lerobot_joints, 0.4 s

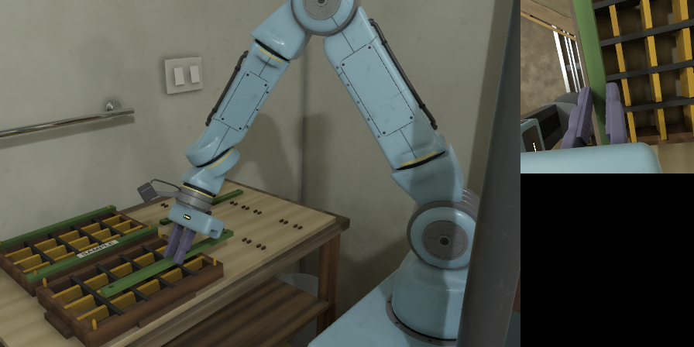R joints -18 27 9 123 -109 -36 -111, 434 283 99, -1 56 -83, 100 1 0, 16. Torso joints 520. Base. Camera -173 700 500, 64 -69 -33, -73 -68 -1
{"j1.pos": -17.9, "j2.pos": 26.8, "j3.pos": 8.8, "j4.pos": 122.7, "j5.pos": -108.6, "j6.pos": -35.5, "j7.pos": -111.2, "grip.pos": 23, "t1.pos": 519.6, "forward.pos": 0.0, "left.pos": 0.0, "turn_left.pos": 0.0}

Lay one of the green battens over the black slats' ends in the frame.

{"j1.pos": -21.5, "j2.pos": 29.1, "j3.pos": 11.4, "j4.pos": 121.9, "j5.pos": -106.0, "j6.pos": -30.3, "j7.pos": -112.5, "grip.pos": 0, "t1.pos": 519.6, "forward.pos": 0.0, "left.pos": 0.2, "turn_left.pos": 0.0}
